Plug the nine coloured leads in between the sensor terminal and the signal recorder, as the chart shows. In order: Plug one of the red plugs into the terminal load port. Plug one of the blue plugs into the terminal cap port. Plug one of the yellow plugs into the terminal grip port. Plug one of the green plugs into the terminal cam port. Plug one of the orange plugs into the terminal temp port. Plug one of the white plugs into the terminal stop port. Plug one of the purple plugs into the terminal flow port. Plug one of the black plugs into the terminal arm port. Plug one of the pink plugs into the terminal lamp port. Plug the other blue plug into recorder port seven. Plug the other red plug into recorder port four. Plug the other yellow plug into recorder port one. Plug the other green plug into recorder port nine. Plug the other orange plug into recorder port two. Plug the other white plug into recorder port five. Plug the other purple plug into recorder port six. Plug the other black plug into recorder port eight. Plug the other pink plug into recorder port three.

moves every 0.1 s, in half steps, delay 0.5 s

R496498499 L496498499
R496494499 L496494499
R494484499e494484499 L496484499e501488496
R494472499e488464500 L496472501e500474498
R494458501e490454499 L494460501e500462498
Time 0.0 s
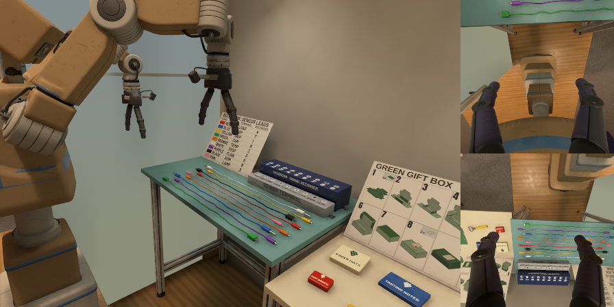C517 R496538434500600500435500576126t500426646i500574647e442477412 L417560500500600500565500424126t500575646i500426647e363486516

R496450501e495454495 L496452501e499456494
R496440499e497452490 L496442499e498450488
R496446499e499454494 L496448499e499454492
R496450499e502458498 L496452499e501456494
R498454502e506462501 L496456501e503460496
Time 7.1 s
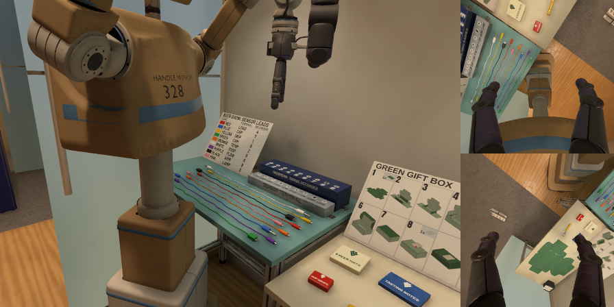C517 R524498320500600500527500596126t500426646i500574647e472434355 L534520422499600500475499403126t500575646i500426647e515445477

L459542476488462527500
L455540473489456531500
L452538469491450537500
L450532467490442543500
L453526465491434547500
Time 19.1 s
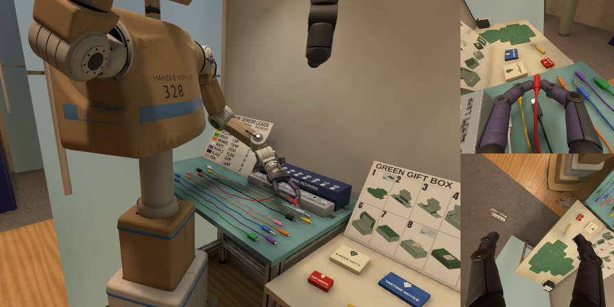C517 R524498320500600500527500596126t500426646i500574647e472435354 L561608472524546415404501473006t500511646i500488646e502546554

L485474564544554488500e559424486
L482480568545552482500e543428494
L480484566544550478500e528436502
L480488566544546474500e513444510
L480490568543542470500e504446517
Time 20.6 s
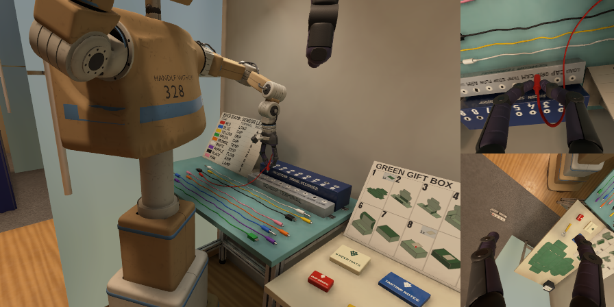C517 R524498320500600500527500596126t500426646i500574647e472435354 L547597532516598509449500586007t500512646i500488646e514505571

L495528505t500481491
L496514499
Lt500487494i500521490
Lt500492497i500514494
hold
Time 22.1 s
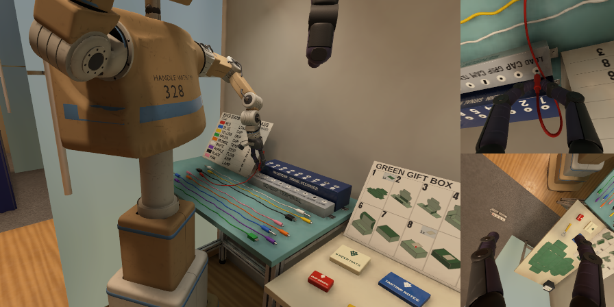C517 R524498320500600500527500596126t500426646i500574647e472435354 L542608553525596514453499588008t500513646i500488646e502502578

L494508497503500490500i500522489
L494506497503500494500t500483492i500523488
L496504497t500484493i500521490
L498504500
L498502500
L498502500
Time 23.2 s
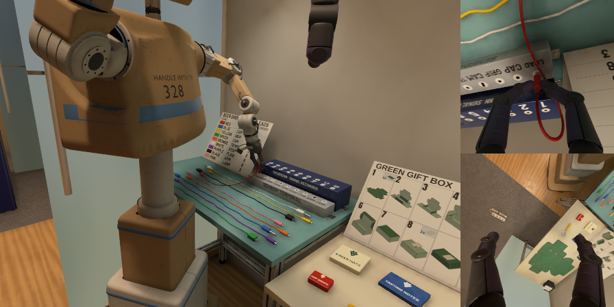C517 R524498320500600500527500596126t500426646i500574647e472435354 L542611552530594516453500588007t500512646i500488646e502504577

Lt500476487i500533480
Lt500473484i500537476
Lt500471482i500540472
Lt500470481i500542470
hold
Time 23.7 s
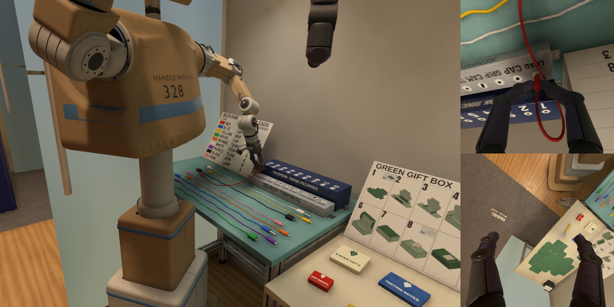C517 R524498320500600500527500596126t500426646i500574647e472435354 L542612553530594516453500588007t500511646i500488646e502504577

hold
hold
hold
L496504499
L496508499
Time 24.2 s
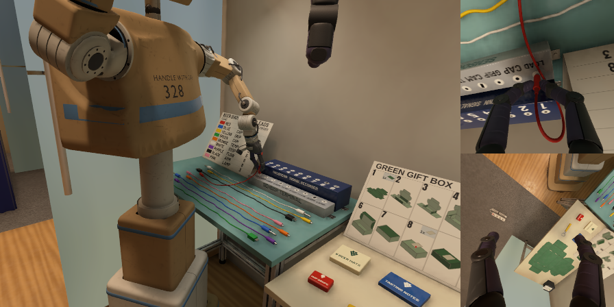C517 R524498320500600500527500596126t500426646i500574647e472435354 L542612553530594516453500588006t500510645i500488646e503504577

L496510499
L496510499
hold
hold
L498510500
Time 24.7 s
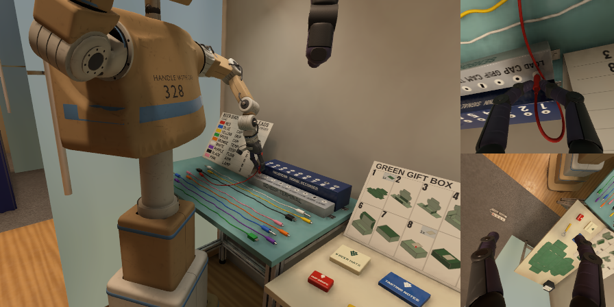C517 R524498320500600500527500596126t500426646i500574647e472435354 L542612552530594516453500588006t500510645i500488646e503504577

hold
L496508501
hold
hold
hold
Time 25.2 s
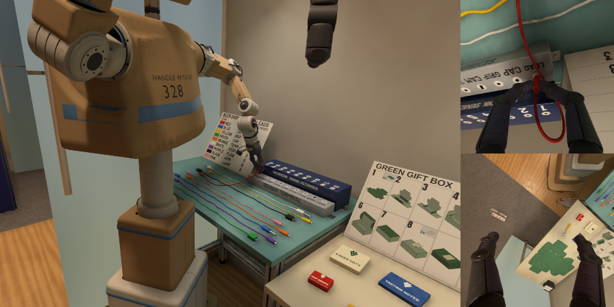C517 R524498320500600500527500596126t500426646i500574647e472435354 L542613552530594516453500588005t500510645i500488646e503505577

hold
L498510502
L497512504
L499512504
L499512506
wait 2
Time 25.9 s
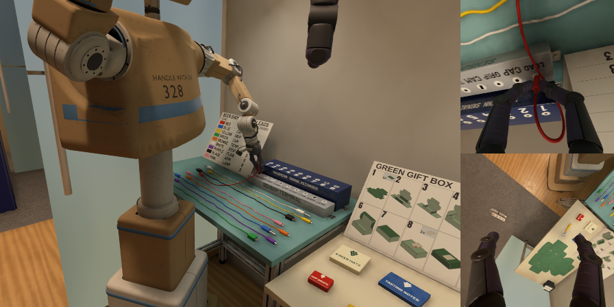C517 R524498320500600500527500596126t500426646i500574647e472435354 L542613552530594516453500588005t500510645i500488646e503505577

L497508504
L497510504
L495510503
hold
L495512503
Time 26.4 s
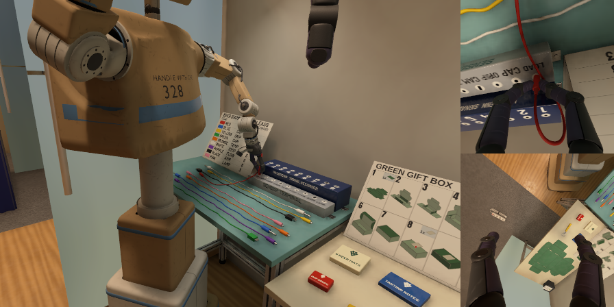C517 R524498320500600500527500596126t500426646i500574647e472435354 L542614553530594516453500588005t500510645i500488646e503505577

hold
hold
hold
L497510504t500474485i500539475
L497508504t500487493i500523488
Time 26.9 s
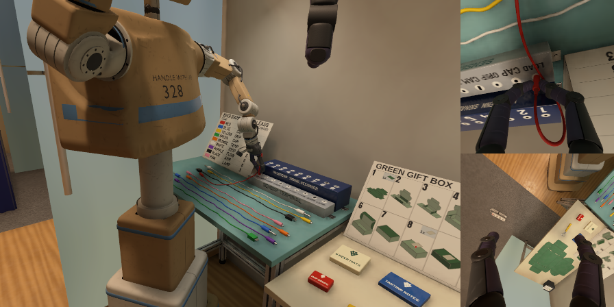C517 R524498320500600500527500596126t500426646i500574647e472435354 L542614553530594516453500588005t500510645i500488646e503505577

L497504504t500503500i500502499
L495500503t500509501i500494501
L492486501t500509501i500493501
L488468496t500508501i500493501
L486444486t500502500i500497500
L484428473498498502500i500499500
L486428445487488520500i500501500
L489434424476476539500
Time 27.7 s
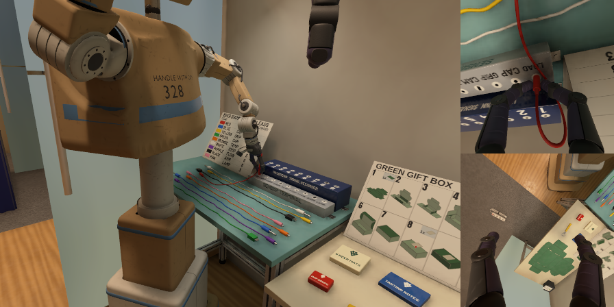C517 R524498320500600500527500596126t500426646i500574647e472435354 L541612553530594516453500588020t500519646i500482647e502505577

L490448418471466548500
L490468416469462548500
L488484415465460545500
L488496417460458541500
L489504422459456534500
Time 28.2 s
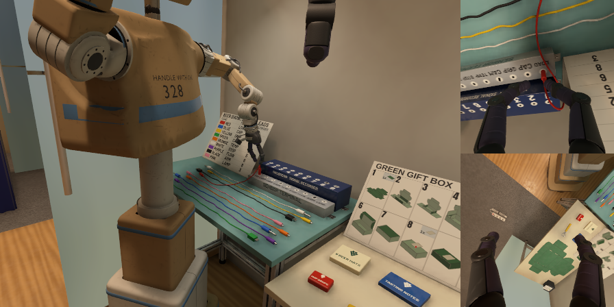C517 R524498320500600500527500596126t500426646i500574647e472435354 L538597542516598508446502584022t500520646i500481647e504501577

L489506424457454530500
L488508428456452524500
L488508428455450520500
L486510427456448514500
L484510427456444510500
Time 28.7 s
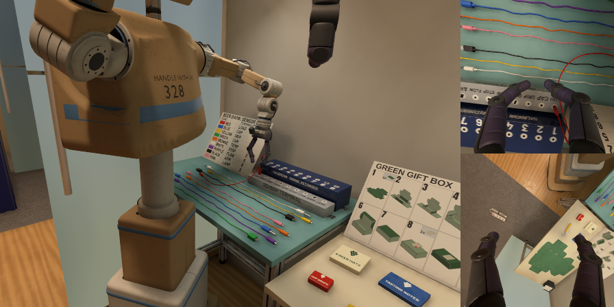C517 R524498320500600500527500596126t500426646i500574647e472435354 L534594520481595475419500558022t500520646i500481647e513504572

L483510425457442504500
L483510425460440500500
L483518425462440497500e489548492
L483530425465438491500
L482546427469436488500
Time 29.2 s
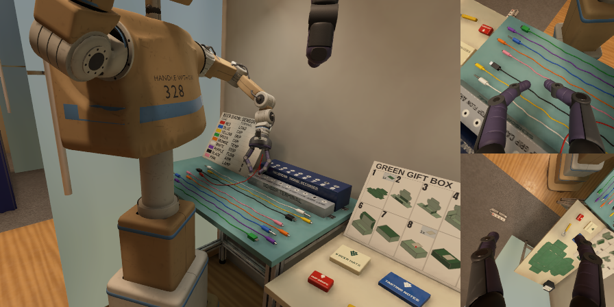C517 R524498320500600500527500596126t500426646i500574647e472435354 L532597500488574434401499517022t500520646i500481647e507508574

L482562431473434488500
L481566439481446489500
L482566443487460490500
L486556454495478493500
L491540466498492498500
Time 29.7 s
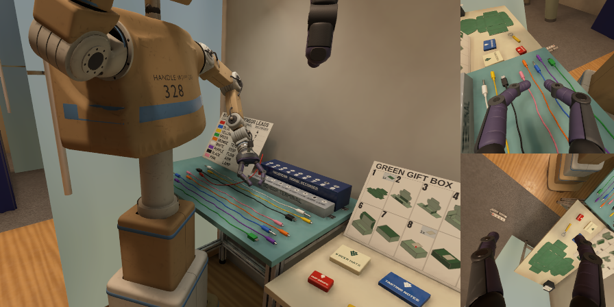C517 R524498320500600500527500596126t500426646i500574647e472435354 L529604479532549419407499464022t500520646i500481647e503525570

L495522481
L499506494
L498500500
hold
hold
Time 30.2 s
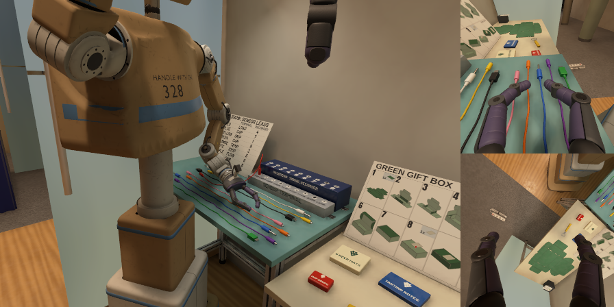C517 R524498320500600500527500596126t500426646i500574647e472435354 L527619466556538427421499439022t500520646i500481647e492551553

hold
L498498502
hold
hold
L498498502
hold
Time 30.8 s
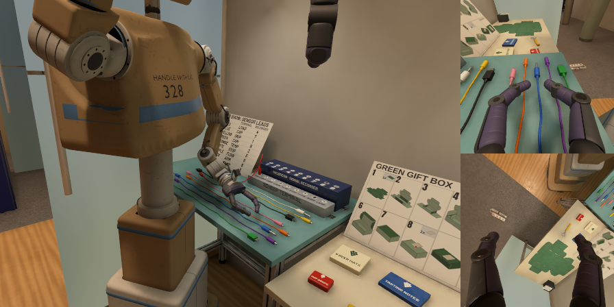C517 R524498320500600500527500596126t500426646i500574647e472435354 L527620465557538427421499439022t500520646i500481647e491552552

hold
L506502489500498500500
L515506478
L523510467500496498500
L526514461500496498500
L526516461502496500500e512520459
L521518467e514518462
L513522480e505514468
L507522491e499512476
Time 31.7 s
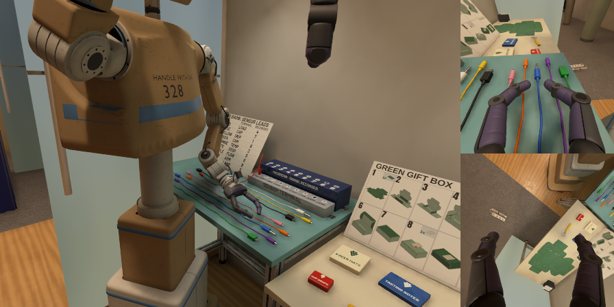C517 R524498320500600500527500596126t500426646i500574647e472435354 L531622460559537428422500437022t500520646i500481647e492555548

L501516496500500500500
L498508498
Lt500500501
hold
Lt500500501
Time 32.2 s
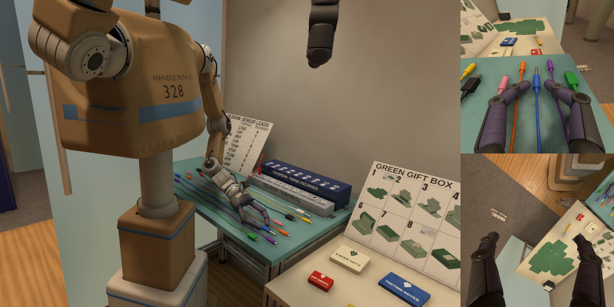C517 R524498320500600500527500596126t500426646i500574647e472435354 L535628453559538429423500436022t500519646i500481647e493559539

Li500501500
L500506502t500495500i500505500
hold
L498508502t500495500i500506500
L498510502t500494500i500506500
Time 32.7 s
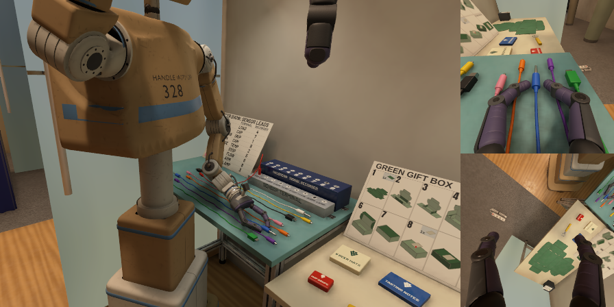C517 R524498320500600500527500596126t500426646i500574647e472435354 L535628453560537429423500436021t500519646i500481647e493560538

Lt500494499i500506499
Lt500493499i500507499
L499506504t500493499i500503499
L499492504t500491496i500512495
L499474506502500500500t500483492i500523489
L499448508t500481491i500528486
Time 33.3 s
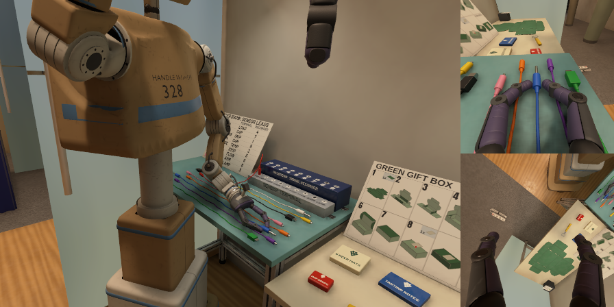C517 R524498320500600500527500596126t500426646i500574647e472435354 L535628453560536428423499436014t500515647i500485648e492560538

L500432516502500500500t500488495i500520492
L504420539513508508500t500489496i500518493e548432576
L512412560524518518500t500487494i500520491
L515408575536528527500t500485493i500523489
L513412577542532528500t500483492i500526487
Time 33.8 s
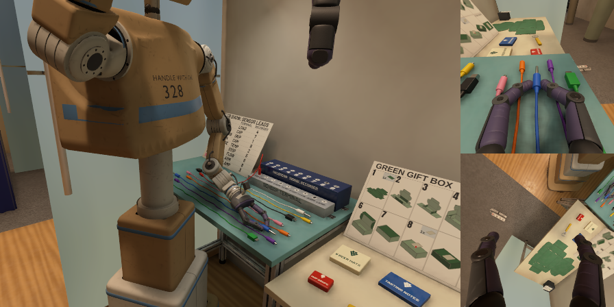C517 R524498320500600500527500596126t500426646i500574647e472435354 L535625453559537429423500436009t500512646i500486647e494558542

L512418574547532527500t500481491i500528485
L510426570549532525500t500480490i500531484
L510442568547528521500
L513454565544524516500
L514460559542522514500e542484474
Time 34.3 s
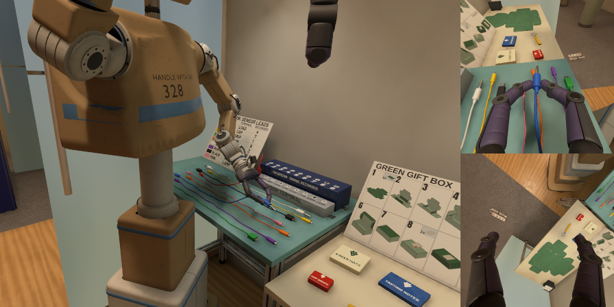C517 R524498320500600500527500596126t500426646i500574647e472435354 L538604467542560432415500447009t500512646i500487647e508529565

L510472542535518511500e529532468
L505484533525510508500e511564469
L502492527517506507500e506556473
L502494527518508505500e516530474
L503492523518508505500e527496480
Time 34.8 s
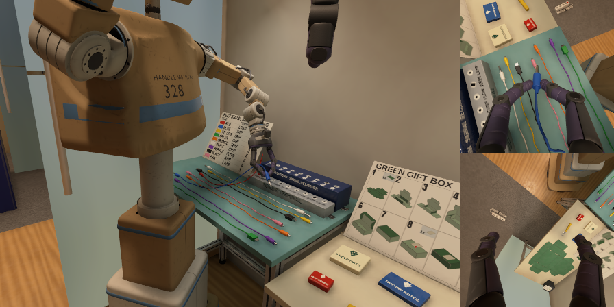C517 R524498320500600500527500596126t500426646i500574647e472435354 L540588486513590457404501473008t500512646i500487647e518510567

L505492523516508504500e528472486
L505492523516508504500t500482491i500527486e528462490
L503492533522512503500t500488495i500519492e535450483
L505490551534518503500t500490496i500516494e549426469
L506490568544522502500t500488495i500518492e552412461
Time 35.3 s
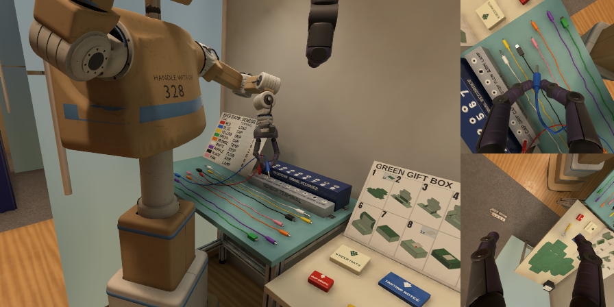C517 R524498320500600500527500596126t500426646i500574647e472435354 L541585495506596473402501482008t500512646i500487647e520518562

L510490586552524501500t500486494i500522490e549412453
L513492603555528500500t500484493i500525488e540420447
L515496617553526498500t500482491i500527486e525442463
L515506619543522496500t500480490i500530484e508474485
L513534605527514498500i500531483e492510513
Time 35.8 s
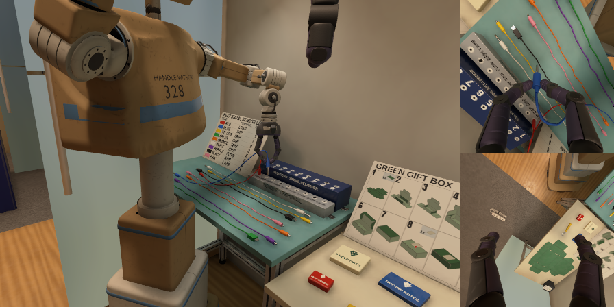C517 R524498320500600500527500596126t500426646i500574647e472435354 L543584507501600497400501496009t500512646i500486647e530501557

L510562586e484532526
L504572559504502499500
L501570533
L499552510
L498534500
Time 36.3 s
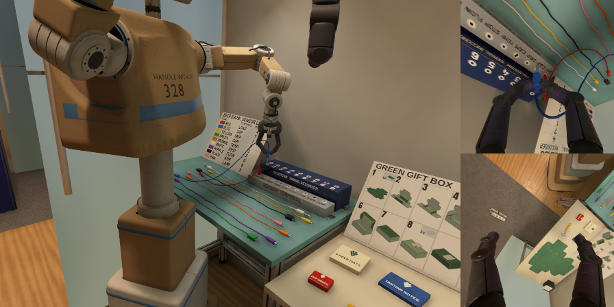C517 R524498320500600500527500596126t500426646i500574647e472435355 L548585534506594534401500515008t500512646i500487647e533491553

L496516497
Lt500485493i500524488
L496498499t500490496i500516493
hold
hold
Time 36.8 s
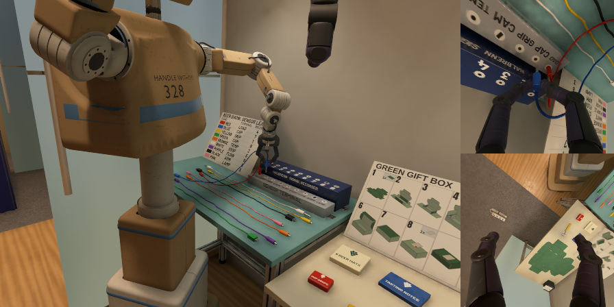C517 R524498320500600500527500596126t500426646i500574647e472435354 L549601545506593537401500517008t500512646i500487647e533499554

hold
hold
hold
L496498497500500498500t500487494i500520491
L499500496501500496500t500484493i500524489
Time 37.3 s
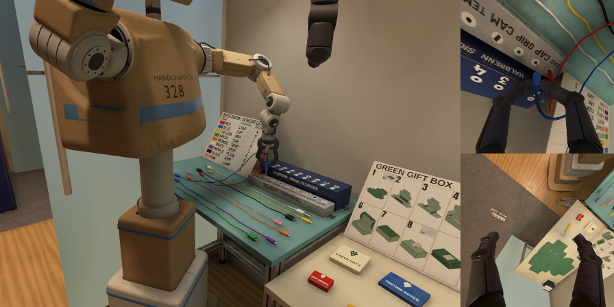C517 R524498320500600500527500596126t500426646i500574647e472435354 L549603545506593537401500517009t500512646i500486647e532500554

L499502494501500494500i500525488
L499504496
L498506500502500498500
L498506500e500516498
L496504499
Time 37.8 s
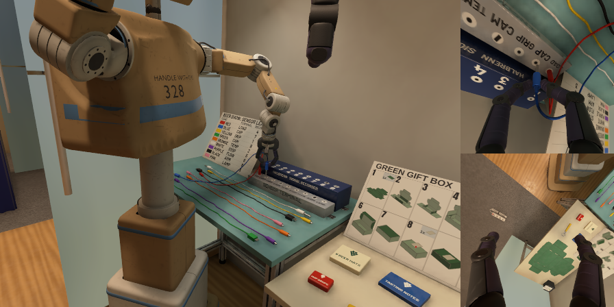C517 R524498320500600500527500596126t500426646i500574647e472435354 L549603545507593537401501517009t500512646i500486647e533500554

L496504501
L498504500
L498506500
L498504500
L498504500
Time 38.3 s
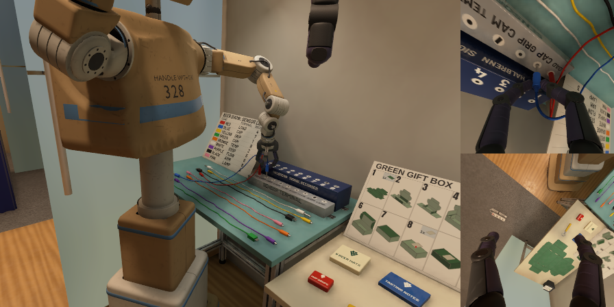C517 R524498320500600500527500596126t500426646i500574647e472435354 L549605544509592538401503517009t500512646i500487647e533503553

L498504498
L496504497
L496506499
L498506500t500482491i500528486
L498506500t500479489i500532482
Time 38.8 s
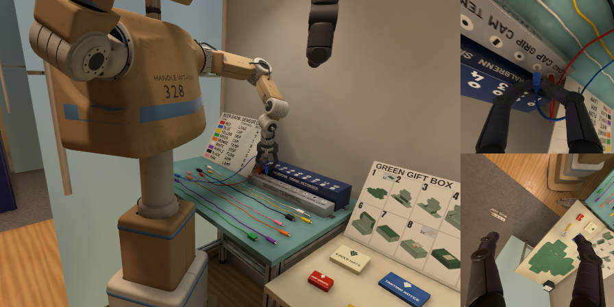C517 R524498320500600500527500596126t500426646i500574647e472435354 L549607544509592538401503517009t500512646i500487647e533504553

Lt500476487i500536479
Lt500474485i500540475
Lt500471483i500543471
Lt500470481i500545468
hold
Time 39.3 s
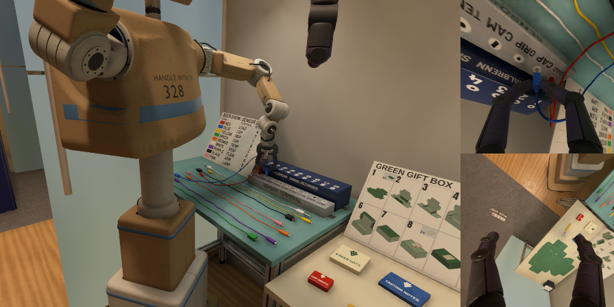C517 R524498320500600500527500596126t500426646i500574647e472435354 L549609544509592538401503517008t500512646i500487647e533505552

hold
L496502499
L496508499
L496512499
L496510499
L496510499
L496512499
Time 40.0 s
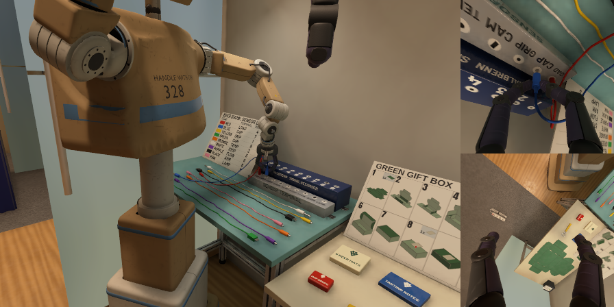C517 R524498320500600500527500596126t500426646i500574647e472435354 L549610544509592538401503517008t500511645i500487647e533505552

L496512499
L496510499
L496508497
L496508497
L496506499498500500500
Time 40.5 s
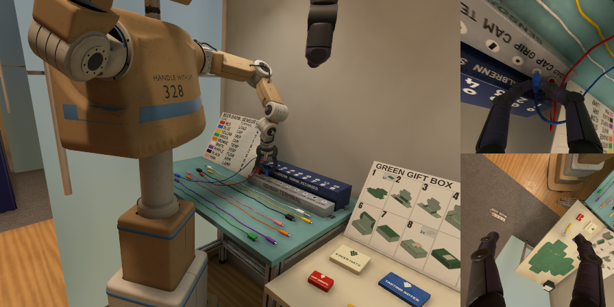C517 R524498320500600500527500596126t500426646i500574647e472435354 L549611544510592538401503517007t500510645i500487647e533506552

L496506499
L496508497
hold
L498506498t500471483
hold
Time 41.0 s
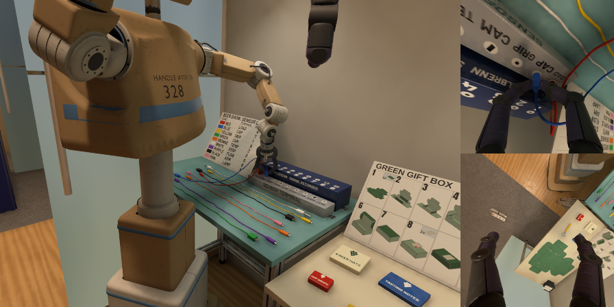C517 R524498320500600500527500596126t500426646i500574647e472435354 L549612544510592538401503517007t500511645i500487647e533507551

hold
Lt500474485i500542472
L496502499t500487494i500521490
L496500499t500501500i500500501e496510501
L496496497t500502500i500498500e495508503
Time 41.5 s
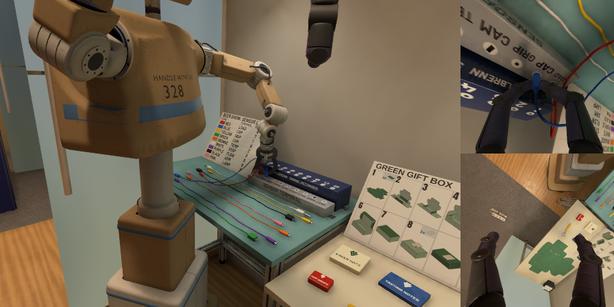C517 R524498320500600500527500596126t500426646i500574647e472435354 L549613544510592538401504517007t500511645i500487647e533507551

L495484495t500504500i500496500e497500504
L495466489t500506500i500496499
L495442479
L495426467496496501500e509462493
L501426450479482503500i500500499e499452510
L510432433461466504500i500501500
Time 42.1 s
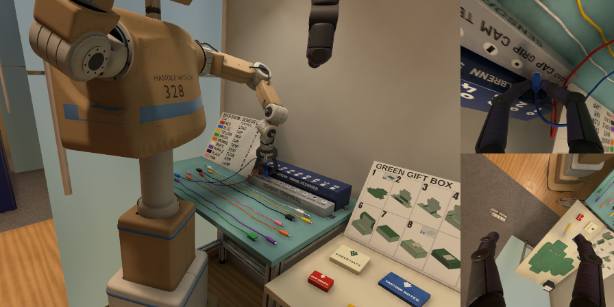C517 R524498320500600500527500596126t500426646i500574647e472435354 L549612544510592537401503517014t500514646i500483648e532508553

L513452427449458503500
L511474427445456500500
L511490427444454494500
L510498431447454488500
L510504433448456484500
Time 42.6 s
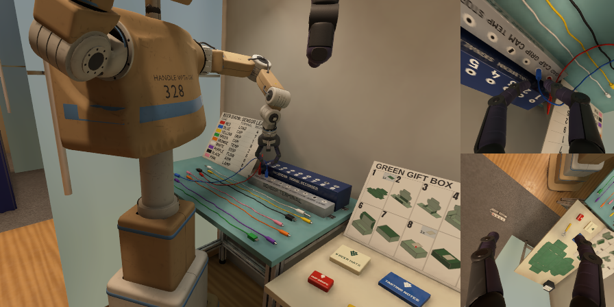C517 R524498320500600500527500596126t500426646i500574647e472435354 L549595532505597524400504504021t500519646i500481646e531498556

L507508434448456480500
L505510436449456474500
L505510434452456471500
L505510434454456467500
L505512434457456463500
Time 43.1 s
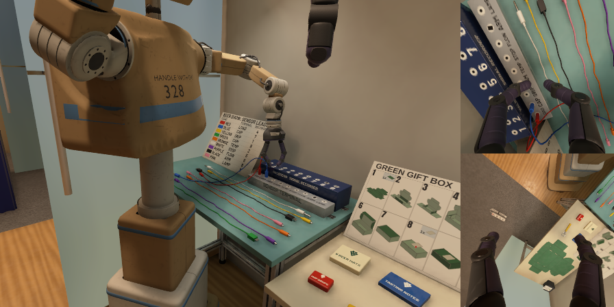C517 R524498320500600500527500596126t500426646i500574647e472435354 L553593512511597479407502462021t500519646i500482647e519500568

L505520436461456460500e503604468
L504530444467456461500e496644443
L502550446470454457500
L501566448472452454500
L497572449480458457500e421672359
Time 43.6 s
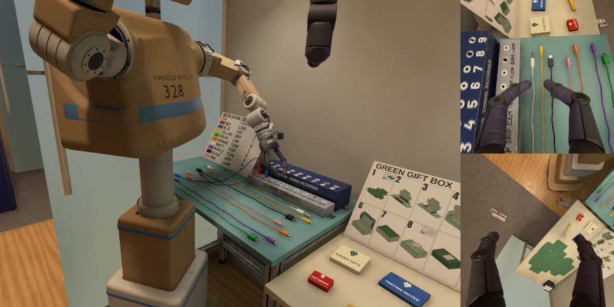C517 R524498320500600500527500596126t500426646i500574647e472435354 L556596493548574453430500429021t500519646i500482647e512510571

L494568455489468466500e405626371
L495562463495478479500e422584398
L498548473e449546432
L498528486
hold
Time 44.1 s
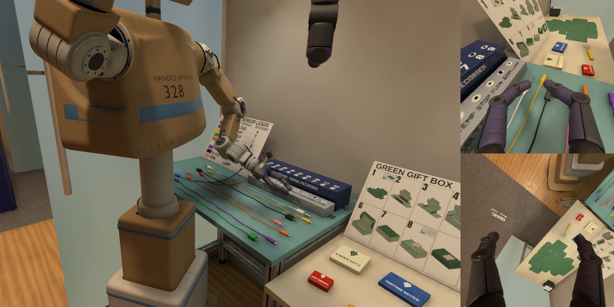C517 R524498320500600500527500596126t500426646i500574647e472435354 L559609479585539464461499408021t500519646i500482647e505551546

L498502502500500500500
hold
hold
L511502495
L525506494
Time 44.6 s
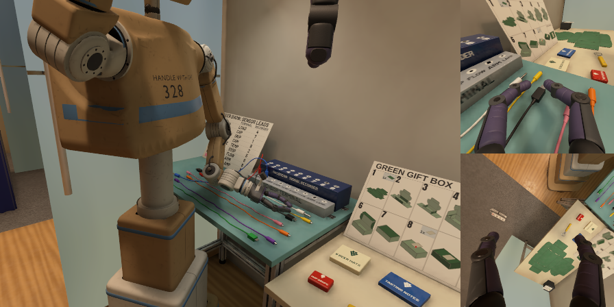C517 R524498320500600500527500596126t500426646i500574647e472435354 L559620472591530471470500405021t500519646i500482647e493562531

L538510491500498500500
L544514488
L542518488
L538522489500500500500
L523524491
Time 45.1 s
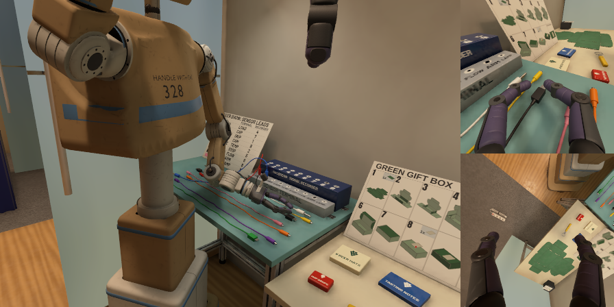C517 R524498320500600500527500596126t500426646i500574647e472435354 L562621472591529471470500405021t500519646i500482647e493563529

L511522495
L502514498
L498508500
L498504500
hold
